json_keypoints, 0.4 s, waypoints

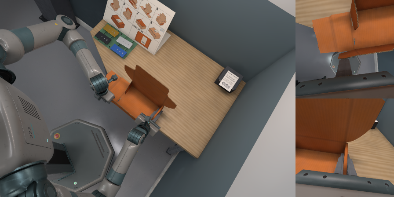R 622 -81 889, 75 33 -58, 41 -91 1, 9. L 376 115 901, 0 0 -100, 40 -91 0, 0. Base. Camera 344 -270 2099, 20 23 -95, 89 -45 8
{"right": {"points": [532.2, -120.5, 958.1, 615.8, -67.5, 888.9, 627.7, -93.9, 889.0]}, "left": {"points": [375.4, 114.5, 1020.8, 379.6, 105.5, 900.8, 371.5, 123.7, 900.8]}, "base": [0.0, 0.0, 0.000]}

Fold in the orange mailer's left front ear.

{"right": {"points": [532.4, -120.6, 936.1, 616.8, -69.1, 867.0, 626.9, -91.6, 867.0]}, "left": {"points": [446.5, 122.3, 1018.9, 451.7, 113.3, 898.9, 443.6, 131.7, 898.8]}, "base": [0.2, 0.0, 0.000]}
